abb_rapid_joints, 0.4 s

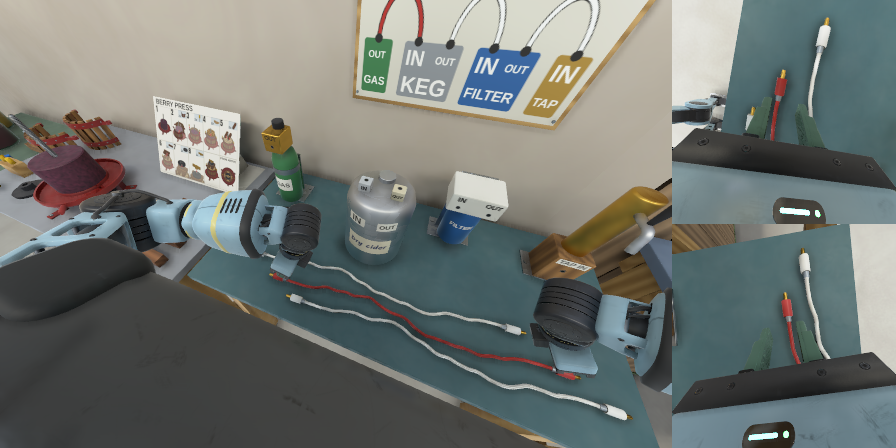R joints 111 51 -121 114 61 -91 155, 418 -370 79, 3 -53 -85, -100 -10 2, 34. L joints 81 45 -81 118 57 -107 163, 392 259 78, -1 36 -93, 100 3 0, 34. Torso joints 437. Base. Camera 169 28 603, 60 23 -77, 37 -93 0
T_ROB_R: MoveAbsJ [111.3,51.0,-120.7,114.2,61.0,-90.8,155.0], vmax, fine, tool0;
T_ROB_R: g_MoveTo 34.2;
T_ROB_L: MoveAbsJ [80.8,45.4,-81.4,118.3,57.0,-107.4,162.9], vmax, fine, tool0;
T_ROB_L: g_MoveTo 34.2;
Set_torso [436.9];
Set_base [0.0,0.0,0.0];

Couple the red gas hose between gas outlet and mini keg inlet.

T_ROB_R: MoveAbsJ [109.2,51.4,-121.1,111.8,59.2,-89.8,157.3], vmax, fine, tool0;
T_ROB_L: MoveAbsJ [80.1,44.8,-82.3,117.0,55.7,-107.4,162.9], vmax, fine, tool0;
